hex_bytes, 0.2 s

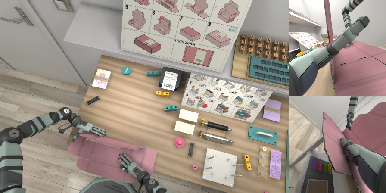R -101 1241 43, -26 93 24, -69 -36 63, 26, tips 46 87 63, 22 121 79, 4 130 84, -15 122 81. L -315 1177 193, 26 75 -61, -94 34 2, 81, tips 103 -4 28, 25 -121 80, 4 -129 85, -14 -122 82. Base. Camera 1980, -1 94 35, 100 1 0

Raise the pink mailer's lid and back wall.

800800800800800800DF68008008008008008007F87F480D80080080085C87F8FD7A68647D20008008008007DD7FC7FF800800800800800800800800800
